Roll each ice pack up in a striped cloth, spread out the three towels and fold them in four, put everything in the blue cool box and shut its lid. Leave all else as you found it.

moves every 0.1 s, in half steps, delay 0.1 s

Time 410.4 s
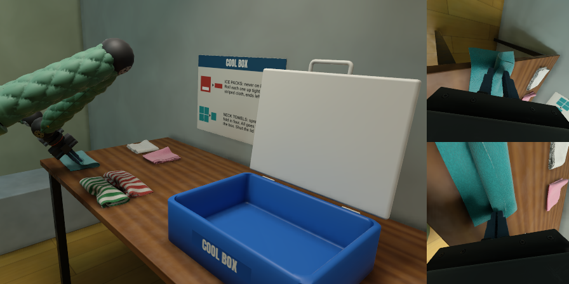C516 R356627587547580538562440550004e420508519 L320627632547580538562440550025e178565653

R490496488500500503515 L490496488497500503504
R488494486497500503500 L488494486497500503500
R485492486495500504503 L487490488498500504503
R484486488495500507500 L484486490495500507500
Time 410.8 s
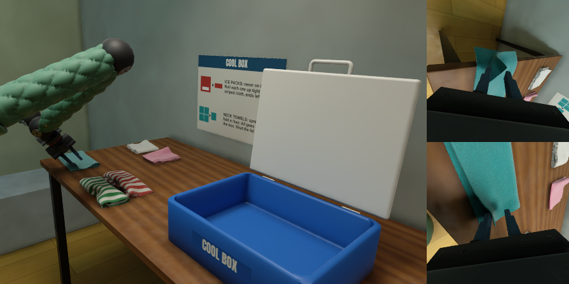C516 R354627585546581536564442551033e420508519 L318627630546581536563442551033e176565653

R485480489494500511504e507492483 L482480492491500511504
R485466489491500513500e507484475 L479468494489500512500
R484456490489500515500e508478469 L476458497489500515500
R485456492489500512500e509486474 L479458500492500512500
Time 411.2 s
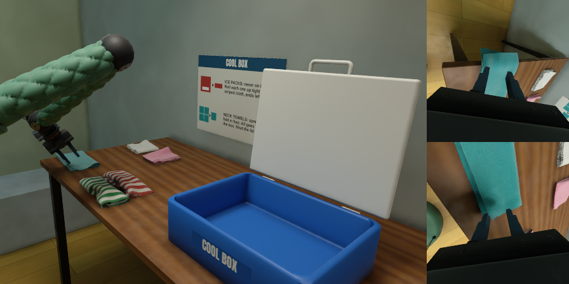C516 R351622583539586531568450554037e421506515 L314622629540586531567450554037e174562652

R489464494494500508500e507492481 L484466500492500509500
R495480497497500505500 L493482501
R499492498 L499492498
hold
